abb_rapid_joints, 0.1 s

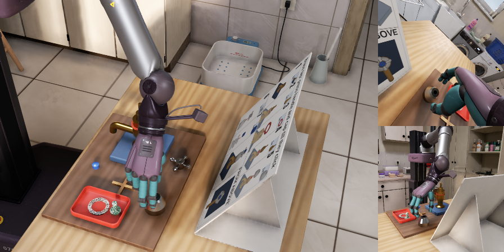R joints 15 84 -33 49 -4 35 75, 621 -412 73, 0 0 -100, 5 -100 0, 61, tips 15 9 124, 24 84 125, 6 85 125, -10 40 66, -21 39 60. Torso joints 863. Camera 860 -1102 946, -17 72 -68, 97 25 2
MoveAbsJ [15.4,83.8,-32.9,49.3,-4.1,35.0,75.0], vmax, fine, tool0;
g_MoveTo 60.5;
Set_thumb [15.2,8.9,124.4];
Set_index [24.0,84.2,125.2];
Set_middle [6.3,84.7,125.0];
Set_ring [-9.7,40.0,66.0];
Set_little [-21.4,38.7,59.7];
Set_torso [862.7];

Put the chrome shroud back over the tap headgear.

MoveAbsJ [16.2,87.3,-33.1,46.0,-4.0,34.9,76.1], vmax, fine, tool0;
g_MoveTo 60.7;
Set_index [24.0,84.4,125.2];
Set_middle [6.3,84.9,125.1];
Set_ring [-9.8,40.0,65.9];
Set_little [-21.2,38.6,59.8];
